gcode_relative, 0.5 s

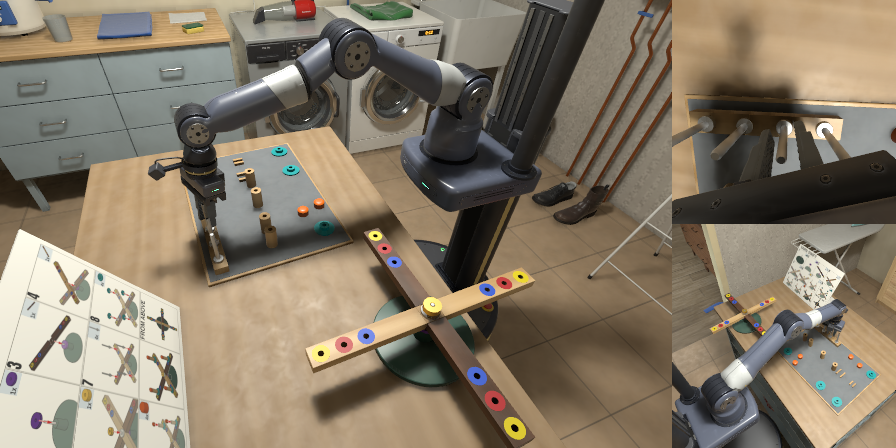R 742 65 62, 11 5 -99, 39 -92 0, 27. Base. Camera 696 766 636, -27 -69 -67, -94 34 2

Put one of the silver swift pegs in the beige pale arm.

G91 G1 X-0.5 Y0.0 Z-3.7 A0.0 B0.0 C0.0 S0.0
